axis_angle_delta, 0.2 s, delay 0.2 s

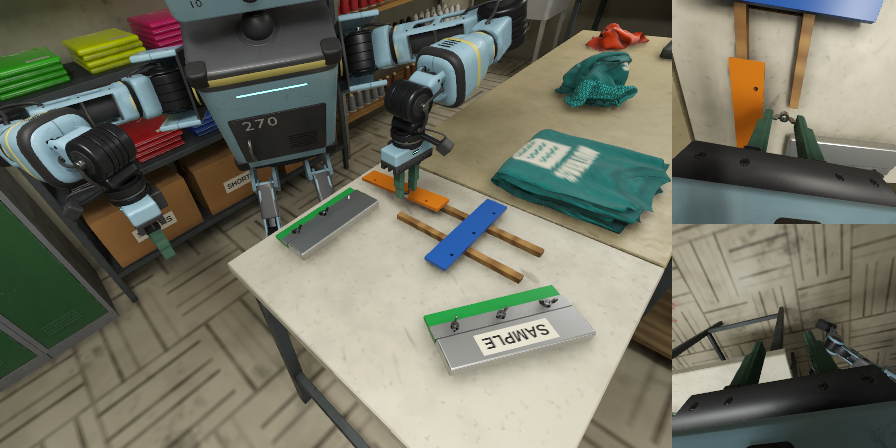R 471 -279 122, 1 0 -100, -86 -51 0, 55. L 413 252 78, 1 0 -100, 42 -91 0, 31. Base. Camera 1019 5 566, -74 9 -67, 21 97 -11

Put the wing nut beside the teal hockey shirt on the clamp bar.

right position: 0.0 0.0 0.0
left position: -6.0 -8.9 -0.5; rotation: -0.02 0.01 1.00 25.5; gripper: 0.0
base: 0.0 0.0 0.0
